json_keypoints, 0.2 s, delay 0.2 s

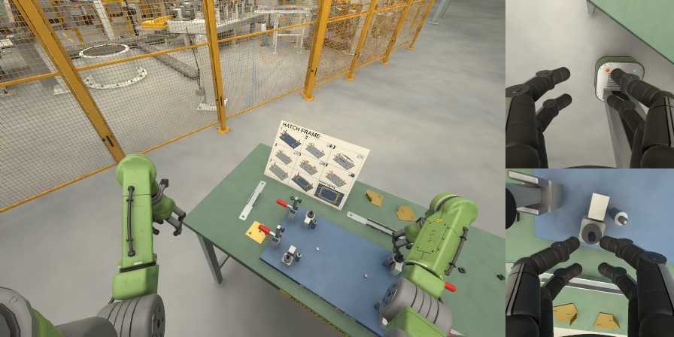R 470 -516 953, 1 0 -100, 27 96 0, 22, tips 19 -19 146, 18 19 146, -18 18 146, -18 -18 146. L 437 297 1081, 0 0 -100, 0 -100 0, 46, tips 18 31 147, 18 -31 147, -18 -31 147, -18 31 147. Base. Camera 115 4 1678, 71 5 -70, 6 -100 0
{"right": {"points": [468.9, -515.6, 1073.1, 463.9, -535.7, 953.0, 475.2, -495.3, 953.1], "thumb": [18.6, -18.6, 146.5], "index": [18.4, 19.4, 146.4], "middle": [-18.4, 18.2, 146.4], "ring": [-18.4, -18.0, 146.3]}, "left": {"points": [436.7, 297.1, 1201.1, 436.6, 264.2, 1081.0, 436.6, 330.4, 1081.1], "thumb": [18.4, 31.4, 146.9], "index": [18.4, -30.8, 146.6], "middle": [-18.4, -30.8, 146.6], "ring": [-18.4, 30.8, 146.6]}, "base": [0.0, 0.0, 0.000]}

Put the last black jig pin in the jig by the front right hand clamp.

{"right": {"points": [434.9, -574.0, 1120.2, 420.2, -588.6, 1000.2, 449.1, -557.9, 1000.3], "thumb": [18.6, -19.0, 146.0], "index": [18.4, 19.1, 146.4], "middle": [-18.4, 18.1, 146.1], "ring": [-18.4, -18.4, 146.4]}, "left": {"points": [436.6, 297.2, 1201.1, 436.4, 264.1, 1081.1, 436.5, 330.5, 1081.1], "index": [18.4, -31.1, 146.6], "middle": [-18.4, -31.1, 146.6], "ring": [-18.4, 31.1, 146.6]}, "base": [0.0, 0.1, 0.000]}
